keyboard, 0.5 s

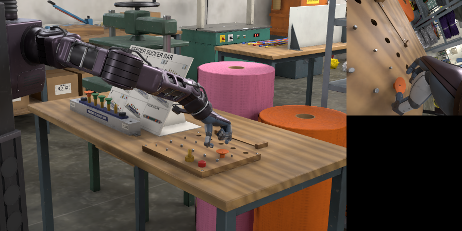R 140 498 1429, 16 96 -23, 81 0 58, 30, tips 13 10 91, 13 69 91, 5 37 63, -9 34 56, -18 33 50. Base. Camera 550, 0 27 96, 100 0 0

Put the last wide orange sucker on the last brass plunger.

> d7 f8 s7
